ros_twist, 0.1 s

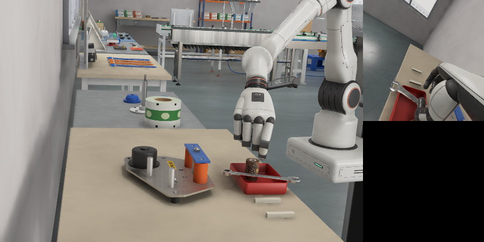R 515 297 939, 1 10 -100, 45 89 9, 16, tips 24 41 155, 24 94 157, 9 62 105, -14 57 94, -30 55 84. Base. Camera 1187 1467 1347, -34 -91 -23, -94 33 6

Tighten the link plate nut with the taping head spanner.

twist: {linear: {x: 0.015, y: -0.004, z: 0.009}, angular: {x: -0.08, y: -0.04, z: -0.07}}
gripper: {position: 0.016}
thumb: {thumb_x: 0.000, thumb_y: 0.000, thumb_z: 0.000}
index: {index_x: 0.000, index_y: 0.000, index_z: 0.000}
middle: {middle_x: 0.000, middle_y: 0.000, middle_z: 0.000}
ring: {ring_x: 0.000, ring_y: 0.000, ring_z: 0.000}
little: {little_x: 0.000, little_y: 0.000, little_z: 0.000}
cmd_vel: {linear: {x: 0.000, y: 0.000}, angular: {z: 0.00}}
